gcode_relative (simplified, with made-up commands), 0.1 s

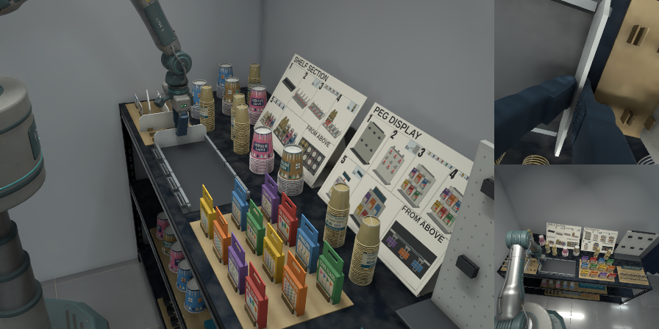R 598 110 39, 0 0 -100, 0 100 0, 3. Base. Camera 255 -1256 746, 34 79 -51, 92 -38 2

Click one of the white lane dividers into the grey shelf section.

G91 G1 X-0.5 Y-0.2 Z0.0 A0.0 B0.0 C0.0 S17.5
